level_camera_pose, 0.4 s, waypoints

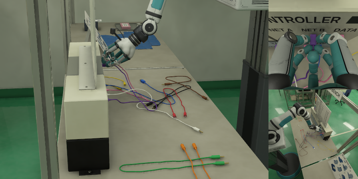R -120 540 1789, -75 65 -10, 45 61 65, 21, tips 0 -24 146, 23 -8 147, 6 8 145, 13 -17 93, -9 -3 145. Base. Camera 716, 0 35 94, 100 0 0
R470635697425565490545561565021t500500500i500500500m500500500r500500500l500500500 B500500500

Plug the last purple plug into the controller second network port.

R468635697424564491544562564026m504506500l493498500
